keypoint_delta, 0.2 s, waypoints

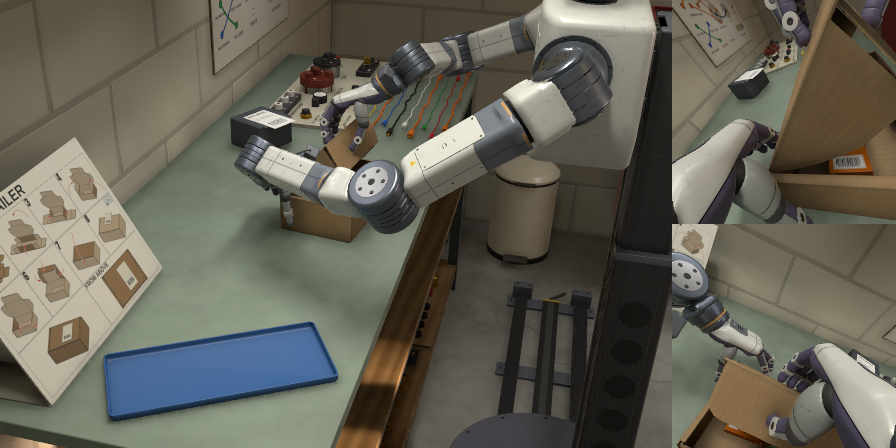R 17 682 1647, -22 96 -19, -91 -13 39, 42, tips 13 18 124, 21 74 126, 4 75 125, -12 76 122, -28 78 109. L -92 814 1614, 22 96 19, 9 17 -98, 96, tips 15 9 124, 21 -102 125, 4 -102 125, -13 -103 122, -28 -102 104. Base. Camera 1704, 1 47 88, 100 -1 0

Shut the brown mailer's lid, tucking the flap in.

R524521491467501513478487509t499503500m501499500r500499500l500499499 L499500500500500505500501496t500500500i500500500r500501500l500500500 B500500500
